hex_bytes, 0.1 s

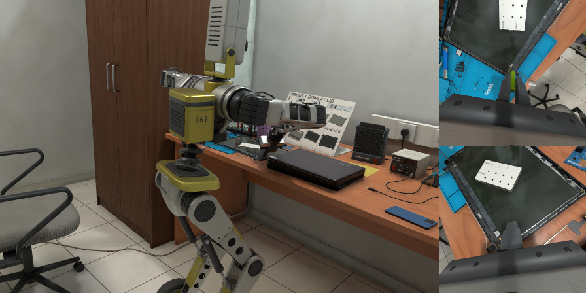R 241 548 1727, -20 77 61, 95 1 30, 0. L 40 450 1897, -2 100 1, -46 0 -89, 10. Base. Camera 1320, 1 29 96, 100 -4 0

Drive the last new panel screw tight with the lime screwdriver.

800800800800800800FFF7FE7FF81380880167BFF8800800800
